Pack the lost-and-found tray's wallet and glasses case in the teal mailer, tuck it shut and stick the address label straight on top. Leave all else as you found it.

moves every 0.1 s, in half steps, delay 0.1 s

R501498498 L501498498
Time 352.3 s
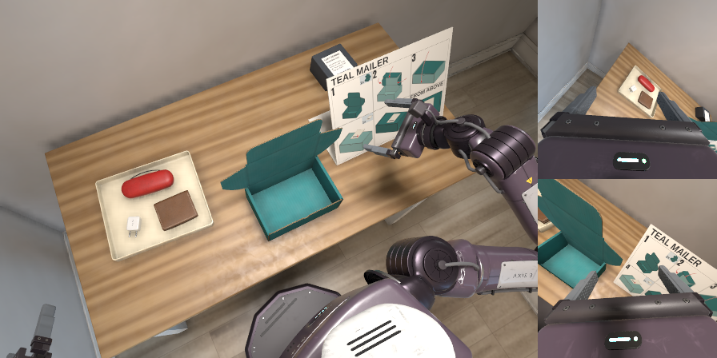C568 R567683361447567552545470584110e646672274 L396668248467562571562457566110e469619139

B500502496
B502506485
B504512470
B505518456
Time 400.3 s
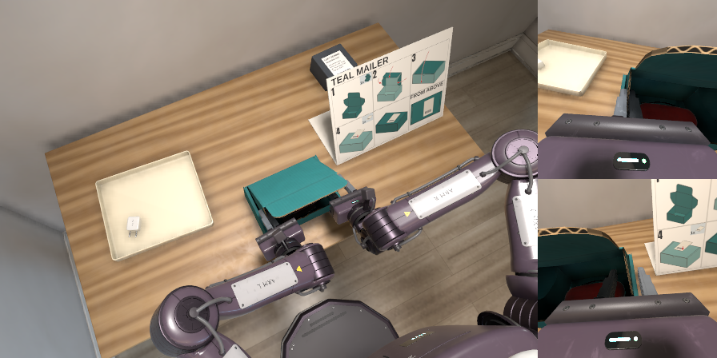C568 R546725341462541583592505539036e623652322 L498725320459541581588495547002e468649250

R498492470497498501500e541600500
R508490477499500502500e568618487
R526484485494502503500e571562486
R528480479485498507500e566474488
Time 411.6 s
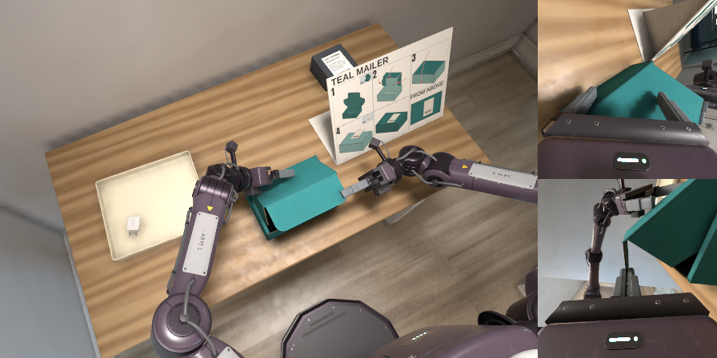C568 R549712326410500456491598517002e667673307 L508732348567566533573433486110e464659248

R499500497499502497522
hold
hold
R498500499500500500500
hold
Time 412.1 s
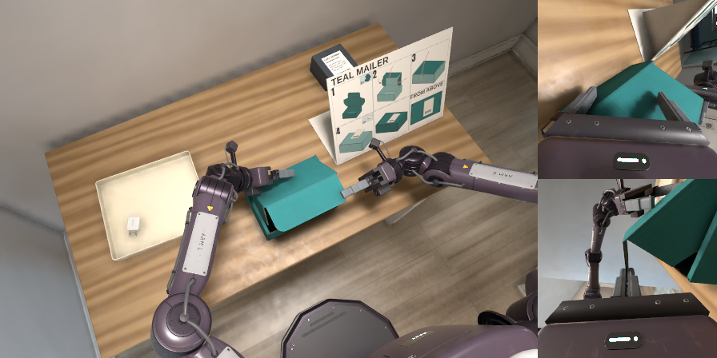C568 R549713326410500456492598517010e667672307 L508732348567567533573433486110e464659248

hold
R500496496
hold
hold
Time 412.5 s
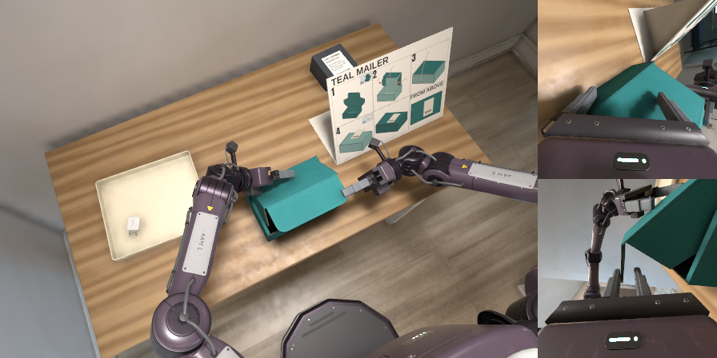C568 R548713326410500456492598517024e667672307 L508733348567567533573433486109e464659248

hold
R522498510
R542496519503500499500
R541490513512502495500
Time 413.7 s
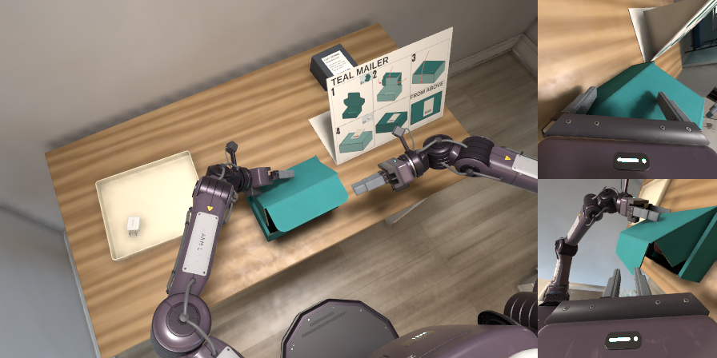C568 R555703326411533469511582556024e678661298 L508732347567567533573433486109e464659248

R485476485534504484500
R481480485533504486500
R476484485533504486500
R469488485534504484500
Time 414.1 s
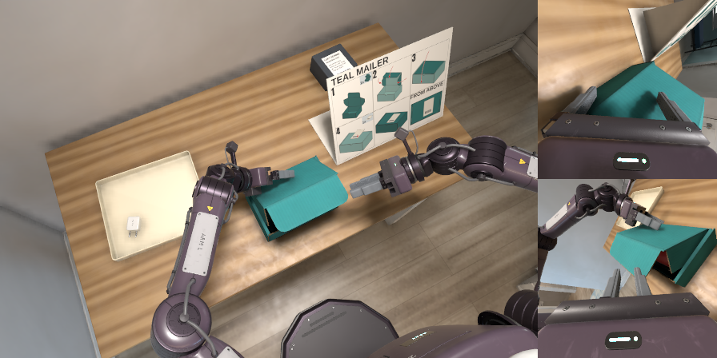C568 R551699323414549482521564574024e679658297 L508732347567567533573433486109e464659248

R463492484535504485500e470468527
R453498481534506487500
R446504482533506486500
R444506481533504486500
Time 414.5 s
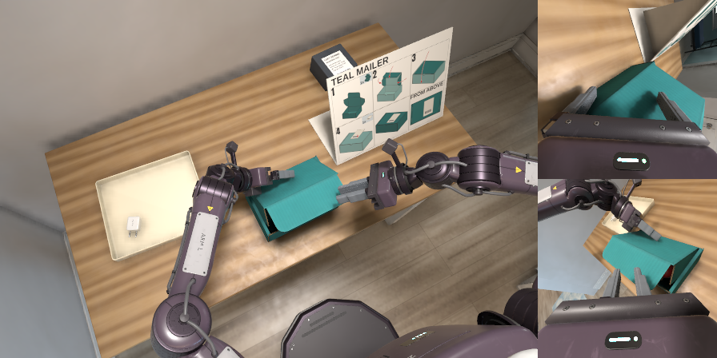C568 R542698320420560499530540587024e673652302 L508733347567567533573433486109e464660248

R442506482533504486500
R443506480533504486500
R444506481533504486500
R454504484529504489500
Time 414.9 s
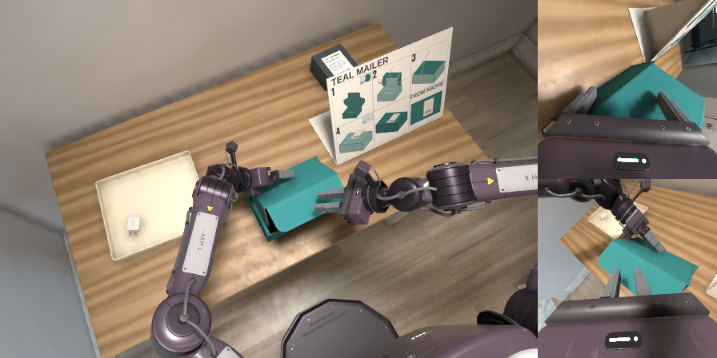C568 R530700317427566517535514593024e657643311 L508733347567567533573433486109e464659248

R466502488523504492500e426464514
R483500493e459476505
Re486494501
hold
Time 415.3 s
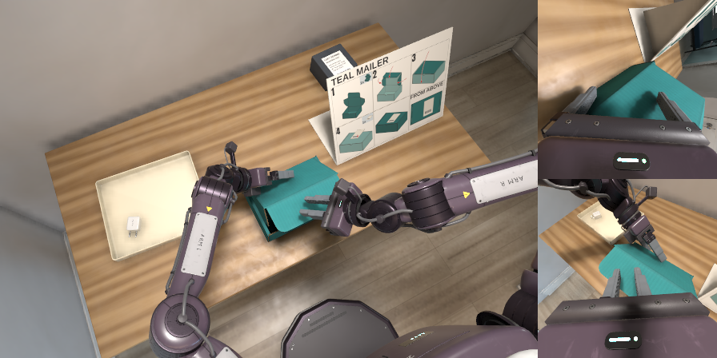C568 R523701315431567528538500593024e641635315 L508733347567567533573433486109e464659248

hold
hold
hold
R503514490500500500495 L502500496
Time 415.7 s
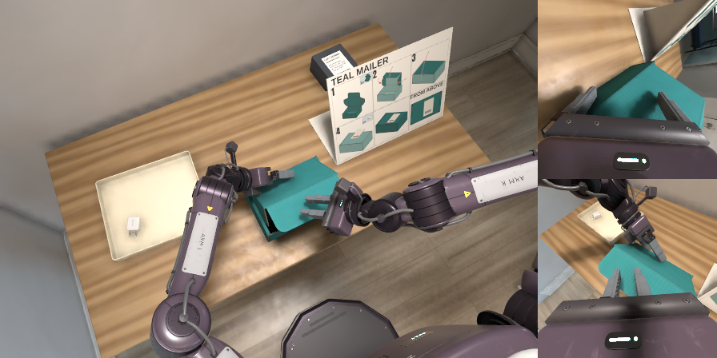C568 R523701315431567528538500593024e642635315 L508733347567567533573433486109e464659248

R504528484
R502534483 L503500495
R500536487 L503502495500502500500
R497538494
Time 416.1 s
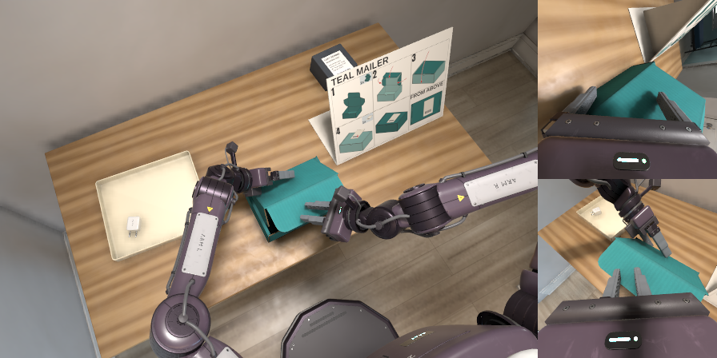C568 R524707313431567528538500593021e640638316 L508733347567567533573433486109e464659247

R494538499500500500495 L505500496
R490536506
R489534512500500500495
R492532519 L499500497
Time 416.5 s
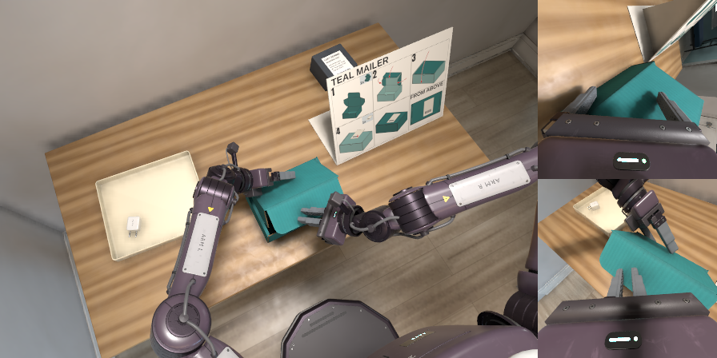C568 R522715313431567528538500593008e637642318 L509733347567567532573433486109e464660248

R493532521500500500497e494516506
R496530523
R499526522
R503526515 L501506498
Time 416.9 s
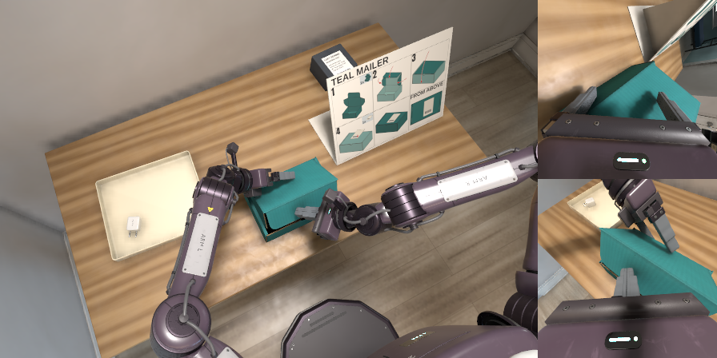C568 R521721318431567527537500593000e636645319 L508733347567567532573434485110e464660248

R504526500 L502514496
R506526494 L503518495
R506526494 L503518495
R505526496 L504518493
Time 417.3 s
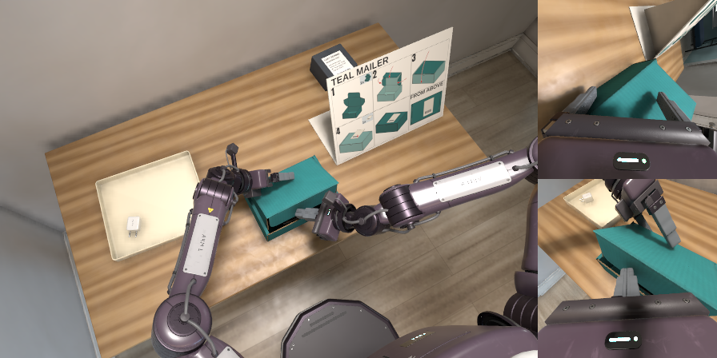C568 R521727318431567527537500593000e636649320 L508735347567567533574434485109e464661248

R505526496 L506518494
R503522495 L506516494
R503518495 L506514494
R503512495 L504512493
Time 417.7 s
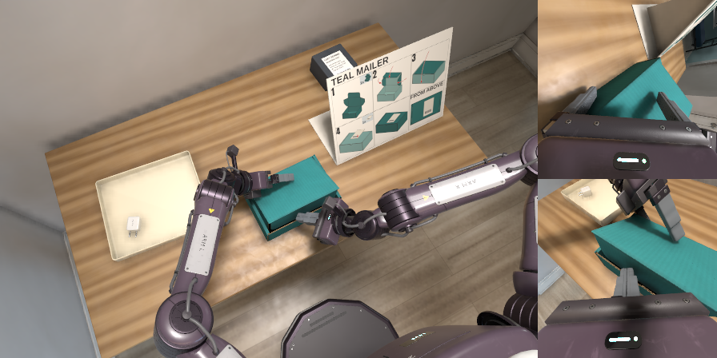C568 R522732316431567528537500593000e636652321 L508738347567567533574434485109e465662248

R503506495 L504510493
R502502496 L506508494
R502498496 L506506494
R509488484
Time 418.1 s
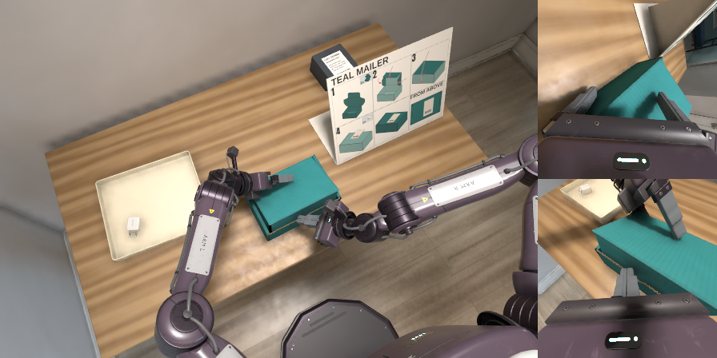C568 R523733315431567528538500593000e636653321 L508739347567567533574434485110e465663249

R517474473e509484496
R524454481e521474491
R527442496e535468485
R527436508e545468481
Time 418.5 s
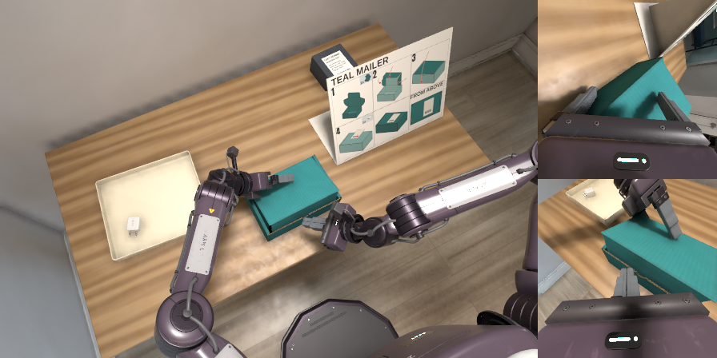C568 R527726312431567528538500593000e639650320 L508739347567567533574434485110e465663249

R524436518e543472480
R511450534
R497468546
R484486555
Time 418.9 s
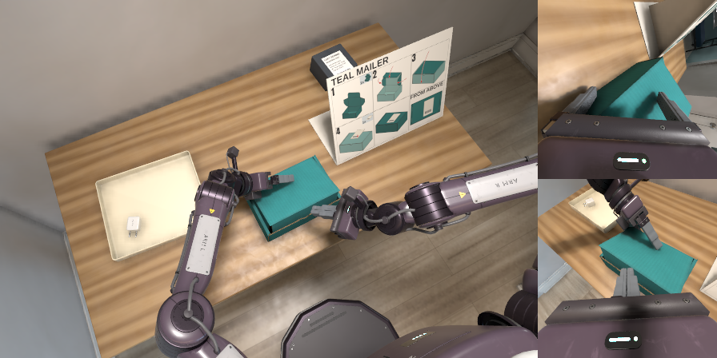C568 R530714318431567528538500593000e648644316 L508739347567567533573434485110e465663249

R477500556
R475506550
R479504543
R489502524
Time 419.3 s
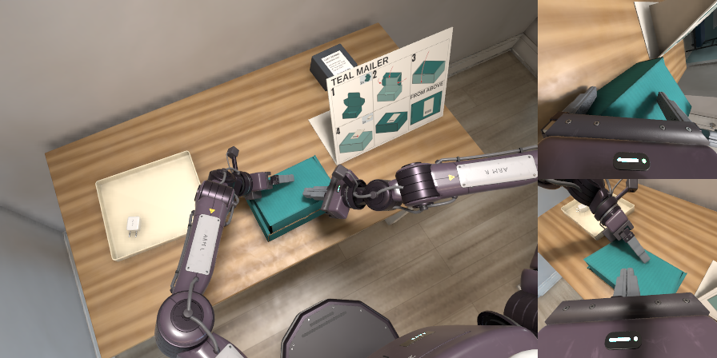C568 R525715331432567528538500593000e645645317 L508739347567567532573434486110e465663249

R497500505
hold
R501498498
R501500498
R503514495e492502502
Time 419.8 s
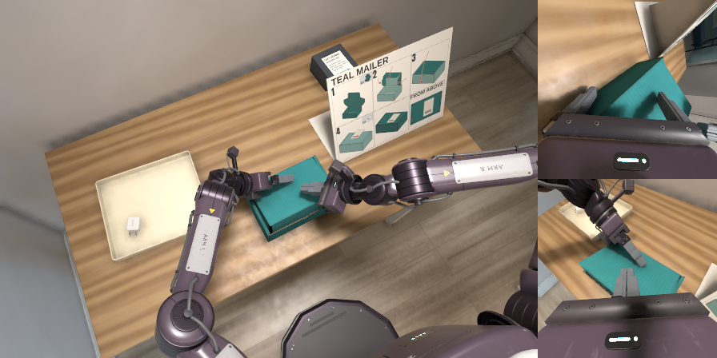C568 R524715332431567528538500593000e644645317 L508739347567567532573434486110e465663249

R503530490e495508504
R503536490502498501500e490516506
R503536490 L501500494
R504534489 L490488490
